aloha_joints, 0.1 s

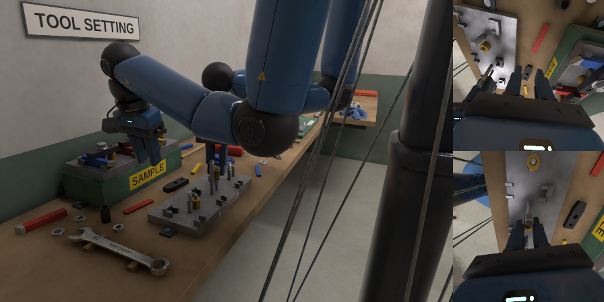R joints -44 -5 109 0 -104 119, 311 7 83, 0 0 -100, 96 26 0, 21. L joints -6 1 109 16 -108 -79, 430 119 127, 0 -26 -97, 100 0 0, 29. Torso joints 826. Base. Camera -16 622 375, 41 -85 -33, -89 -45 3
[-0.108, 0.012, 1.910, 0.276, -1.881, -1.374, 0.31, -0.767, -0.093, 1.906, 0.001, -1.813, 2.071, 0.22, 0.826, 0.000, 0.000, 0.000]

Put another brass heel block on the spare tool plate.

[-0.108, 0.012, 1.910, 0.276, -1.881, -1.374, 0.31, -0.768, -0.094, 1.892, 0.001, -1.799, 2.073, 0.16, 0.826, 0.000, 0.000, 0.000]
